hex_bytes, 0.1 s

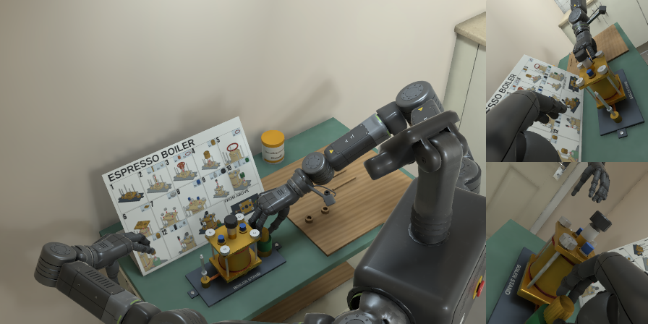R -11 1191 1062, -36 91 -18, -82 -41 -40, 23, tips 13 28 124, 24 65 125, 6 65 125, -10 40 59, -21 40 54. L -317 1072 857, 19 96 21, -61 28 -74, 96, tips 15 12 123, 21 -106 124, 4 -106 125, -13 -107 122, -28 -104 102. Base. Camera 1281, -4 66 75, 100 6 0

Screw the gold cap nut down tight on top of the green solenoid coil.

80180680380773B9BEEBC8008008008008008008008008008008008007FC80B7F3800800800800800800000800800800800800800800800800800800800800800800800800800
